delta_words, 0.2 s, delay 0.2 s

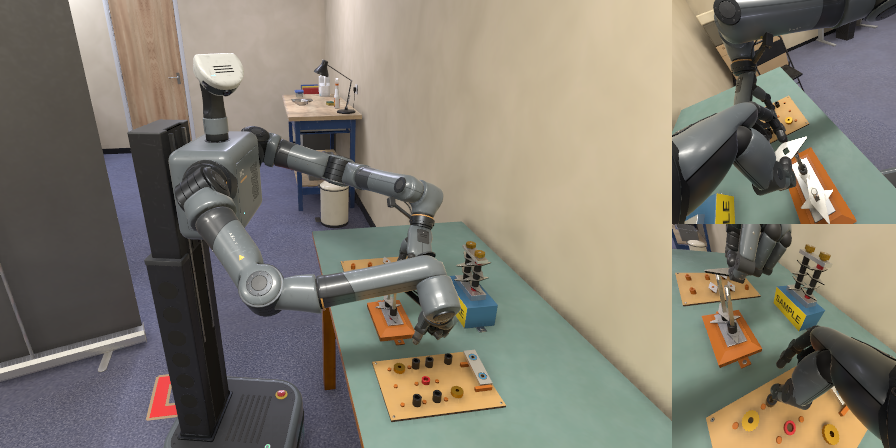R 205 663 837, -30 94 19, 70 8 71, 13, tips 17 26 123, 25 67 125, 6 44 75, -13 40 66. L 170 584 987, -34 94 4, -10 -8 99, 11, tips 17 -26 108, 25 -63 109, 6 -45 64, -14 -43 56. Base. Camera 754, 0 40 91, 100 0 0

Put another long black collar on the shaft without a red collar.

R right 6 down 31 near 19 ccw 11 open 1t500500500i500500500m500500500r500500500 L left 5 down 1 near 15 cw 4 close 11t501493497i499507497m500500500r500500500 B500500500
